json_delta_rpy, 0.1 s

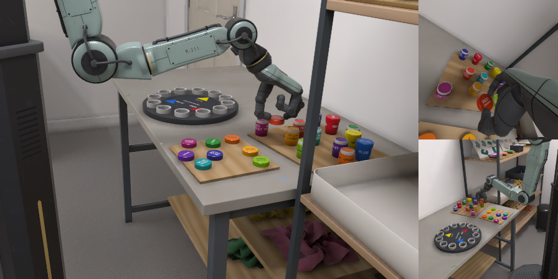R 442 -392 894, -1 0 -100, 63 -78 -1, 21, tips 21 28 130, 27 82 131, 8 54 77, -13 49 69. Base. Camera -564 -766 1273, 80 46 -39, 51 -86 3

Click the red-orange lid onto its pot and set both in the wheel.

{"arm": {"position": {"x": 23.4, "y": -4.0, "z": 0.3}, "rotation": {"roll": -0.2, "pitch": -0.3, "yaw": 1.8}, "grip": 0.05}}
